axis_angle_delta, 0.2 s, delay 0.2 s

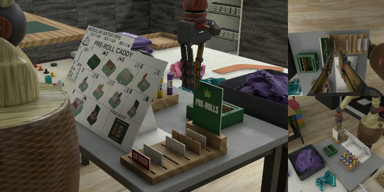R 546 -43 221, 1 1 -100, -98 -22 -1, 20. Base. Camera -61 -1024 598, 39 85 -35, 91 -42 0

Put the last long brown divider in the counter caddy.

position: -2.7 -2.1 -9.3; rotation: -0.03 0.60 0.80 0.6
